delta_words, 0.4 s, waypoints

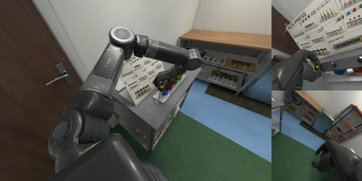R 569 198 -89, 0 100 1, 77 0 64, 12, tips 14 28 125, 15 66 126, 6 43 74, -10 41 66, -22 39 60. L 136 394 429, 0 100 0, 92 0 -39, 22, tips 15 -29 124, 24 -66 125, 6 -68 125, -10 -40 64, -21 -39 58. Base. Head 50 41. Camera 520, -6 70 71, 100 8 0

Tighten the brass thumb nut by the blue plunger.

R right 0t500500500i500500500m500500500r500500500l501500499 L up 1 near 1 cw 35 close 16t502482495i499509498m500508497r500500496l501499497 B500500500 E499500
